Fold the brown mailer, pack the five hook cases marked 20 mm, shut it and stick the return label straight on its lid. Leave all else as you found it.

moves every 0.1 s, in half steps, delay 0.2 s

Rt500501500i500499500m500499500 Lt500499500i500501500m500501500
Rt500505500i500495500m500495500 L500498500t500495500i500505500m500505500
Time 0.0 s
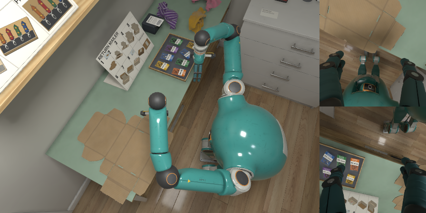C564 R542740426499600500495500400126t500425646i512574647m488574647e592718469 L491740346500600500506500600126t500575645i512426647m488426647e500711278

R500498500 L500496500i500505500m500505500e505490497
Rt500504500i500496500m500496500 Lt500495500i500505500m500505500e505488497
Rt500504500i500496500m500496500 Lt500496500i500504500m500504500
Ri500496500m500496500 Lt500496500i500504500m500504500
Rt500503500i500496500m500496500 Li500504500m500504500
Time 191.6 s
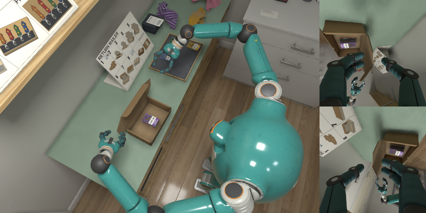C564 R490728424435567463573540444040t500471645i512528647m488528647e602696445 L437736330500569572407473526040t500529646i512472647m488472647e486726240

R446564469494502490500t500502500i500497500m500497500e439522488 L500556548t500499500i500501500m500501500
R454554471496502493500t500504499i500497499m500497499 L500542539t500494498i500505499m500505499
R463544474499502496500t500511497i500491498m500491498 L506534533t500499500i500501500m500501500
R473542476t500501500i500499500m500499500 L507530527t500495499i500504499m500504499
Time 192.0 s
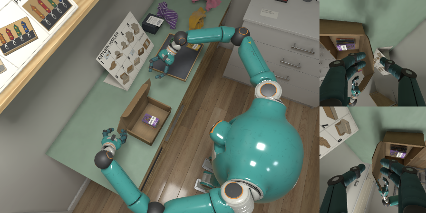C564 R481738419438569462574534442033t500474645i512525646m488524646e590701443 L437745338500569573407472526033t500526646i512475647m488476647e486731246

R478534480t500506499i500495499m500494499 L502516515t500499500i500502500m500503500
R484528483t500496502i500502501m500503501 Lt500496500i500504500m500504500
R490516489i500502501 Lt500497501m500504501
Lt500497501i500504501m500504501
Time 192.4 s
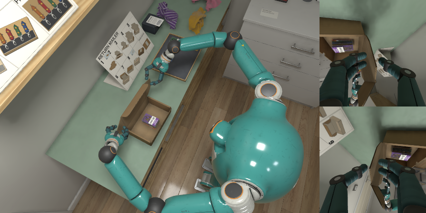C564 R475747414439569462574533441022t500481644i512520645m488519645e584705441 L438750343500569573408472526025t500521645i512479646m488480646e486733248

Lt500496500i500504500m500505500
Rt500503500i500497500m500497500 Lt500495500i500505500m500506500
Rt500504500i500496500 Lt500495500i500505500m500506500
Rt500504500i500496500m500496500 Lt500495500i500505500m500506500
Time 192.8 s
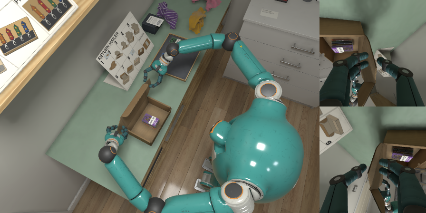C564 R474748413439569462574533441028t500477645i512522646m488522646e584705441 L438750343500569573408472526018t500518646i512483647m488484647e486733248

Rt500504500i500496500m500496500 Lt500495500i500505500m500506500
Rt500504500i500496500 Lt500495500i500505500m500506500
Rt500504500i500496500m500496500 Lt500495500i500505500m500505500
Rt500504500i500496500m500496500 Lt500497499i500503499m500503499
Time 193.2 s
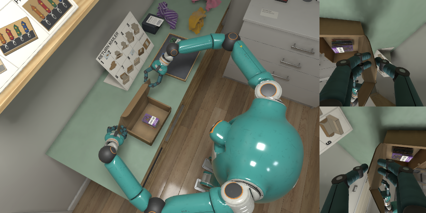C564 R474748413439569462574533441020t500481645i512518646m488518646e584705441 L438750343500569573408472526005t500512645i512488647m488491647e486733248

Rt500504500i500496500 Lt500488494i500509495m500509495
Rt500504500i500496500m500496500 Lt500480489i500516492m500515492
Rt500504500i500496500m500496500 Lt500478487i500518491m500516491
Rt500504500i500496500m500496500 Lm500516492
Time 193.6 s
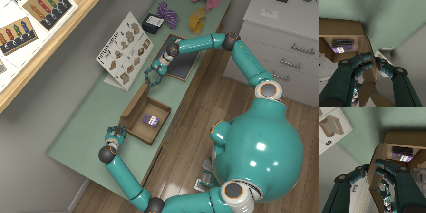C564 R474748413439569462574533441009t500487645i512513646m488514646e584705441 L438750343500569573407472526000t500509645i512490646m488495646e486734248

Rt500504500i500496500m500496500
Rt500499500i500501500m500496500
Ri500501500m500496501
R502500501498502499500m500496501 L502500501500498500500
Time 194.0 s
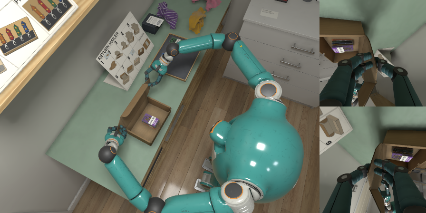C564 R474748413439569462574533441003t500490646i512511647m488509646e584705441 L438750343500569572407472526000t500508645i512491646m488495646e486733248

R505500497494510498500t500506498i500495498m500498499 L507500498501486496500
R508500492491518496500t500515494i500489496m500492495 L511500497503474490500
R513500489489526495500t500522489i500483493m500486492e517476505 L515498498505470489500
R514500487487532495500t500522488i500483492m500484491e519470505 L515498498505468489500
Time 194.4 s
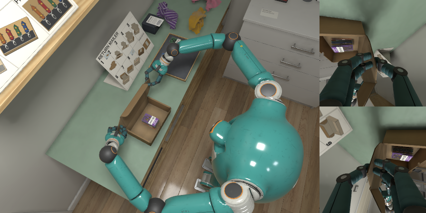C564 R475748413437569463571531437001t500490645i512510646m488507647e585704441 L439750343496569573405475519000t500508645i512491646m488495646e487735245

R512500487486534496500m500483491e516468502 L515500500503468490500
R510502486488536497500i500485493e510470501 L516502500503468490500
R508498486488536497500e507468498 L516498502503468490500
R508502484489536495500e499474496 L518502503501468488500
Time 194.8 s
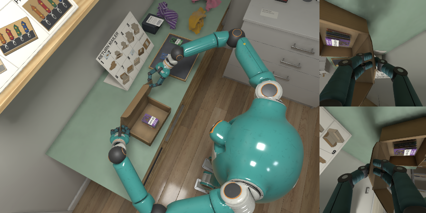C564 R477748411432568473555522419000t500492645i512507645m488507646e589697442 L442750342484568572402482495000t500508645i512492646m488494646e489737240

R508500484489536495500 L515498504503468490500
R507502481489536495500 L517500505503468490500
R505502481491538496500 L517502507500468492500i500515493m500518491
R503500480491538496500 L517502507500468492500
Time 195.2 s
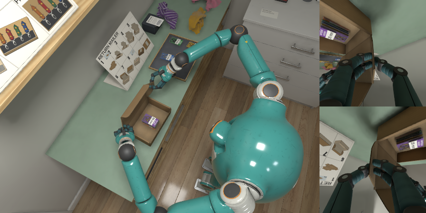C564 R479748408428568486532513406000t500492645i512506645m488507646e589693441 L445750342472568567405489471000t500508645i512493646m488494646e489738239

R503500480493538496500 L518502509500468492500
R503502480493538496500 L518502509500468492500
R503502480492538498500 L518502509500466494500
R501504480494538498500 L518504509500466494500
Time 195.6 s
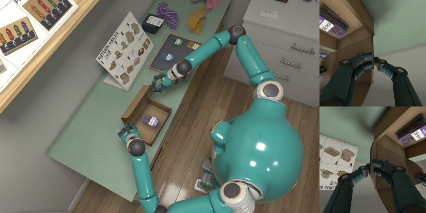C564 R480748404428569499508508401000t500492645i512506645m488507646e585693440 L447750343462570560413494451000t500508644i512493646m488494646e489739241

R501504480496538499500 L518506509501468496500
R501506480498538499500 L519508507502468501500
R501508480499538504500 L519508507505466503500
R501508480500538508500 L518510509507466504500
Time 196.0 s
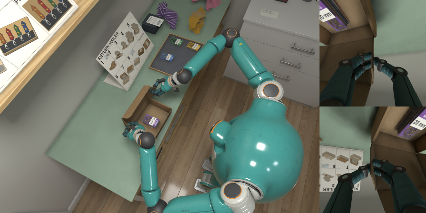C564 R481749400431570518477503403000t500492645i512506645m488507646e576695436 L451750345449570549429498429000t500507644i512492646m488494646e489741249

R503510482501538511500 L518510509507468504500
R503512482501536511500e449514466 L519512507509470506500
R511518482506528518500e460520471 L523520500512476516500
R519526482512518526500e470534480 L529528493514486524500
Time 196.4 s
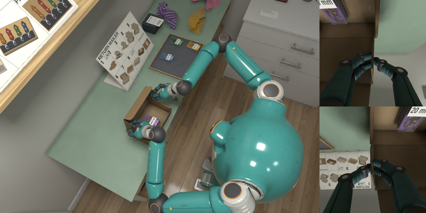C564 R481749397433566534455500411000t500492644i512506645m488507646e568698432 L454751346436566540447500415000t500507644i512493646m488494646e490744254

R524532486517508531500 L530534489517494529500
R524536488519502532500 L528538487517498529500
R523536490519500532500 L524540486517500531500
R521538491519500532500 L522542487516502533500
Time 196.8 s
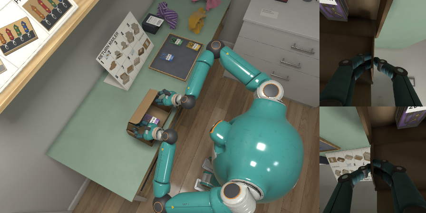C564 R485753393428550548443497418000t500492644i512506645m488507646e561704427 L459755344422549539457503410000t500507644i512493646m488494646e494752252

R520540493520498532500 L518546486514504533500
R518540494521498530500e482554475 L516546488512504532500e538534458
R516542494521498530500 L513548489512504532500
R512538495521498528500 L510546492512504532500
